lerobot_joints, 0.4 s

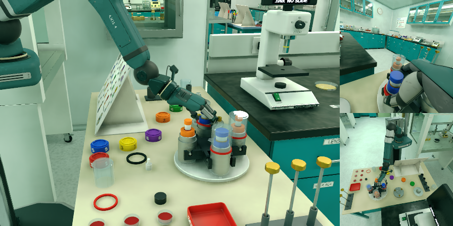R joints 44 53 98 -26 41, 569 -450 101, 56 1 -83, 23 -96 14, 51, tips 15 12 125, 21 77 125, 4 80 126. Torso joints 643. Base. Camera 67 -1152 485, 43 81 -39, 88 -47 0
{"j1.pos": 44.3, "j2.pos": 52.8, "j3.pos": 98.2, "j4.pos": -25.7, "j5.pos": 41.2, "grip.pos": 54, "thumb_x.pos": 15.3, "thumb_y.pos": 12.2, "thumb_z.pos": 124.5, "index_x.pos": 21.1, "index_y.pos": 77.4, "index_z.pos": 125.4, "middle_x.pos": 4.5, "middle_y.pos": 79.9, "middle_z.pos": 126.0, "t1.pos": 642.9, "forward.pos": 0.0, "left.pos": 0.0, "turn_left.pos": 0.0}

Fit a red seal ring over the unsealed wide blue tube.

{"j1.pos": 44.3, "j2.pos": 53.5, "j3.pos": 97.9, "j4.pos": -26.0, "j5.pos": 41.2, "grip.pos": 51, "thumb_x.pos": 15.3, "thumb_y.pos": 14.1, "thumb_z.pos": 124.4, "index_x.pos": 21.1, "index_y.pos": 77.5, "index_z.pos": 125.5, "middle_x.pos": 4.5, "middle_y.pos": 78.4, "middle_z.pos": 125.5, "t1.pos": 642.9, "forward.pos": 0.1, "left.pos": 0.0, "turn_left.pos": 0.0}
